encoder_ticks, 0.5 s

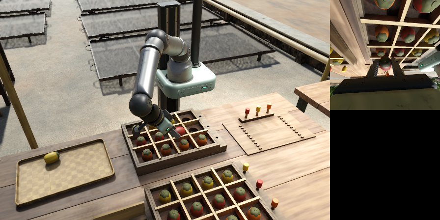R joints 43 56 18 55 12 95 50, 577 -262 120, -11 59 -80, -99 -16 1, 36. Torso joints 467. Base. Camera 1298 -570 802, -75 29 -59, 36 93 -1
2540,2685,2258,2670,2185,3131,2619,36,467,0,0,2048

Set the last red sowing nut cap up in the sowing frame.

2460,2491,2196,2944,2088,2877,2695,30,467,0,0,2048
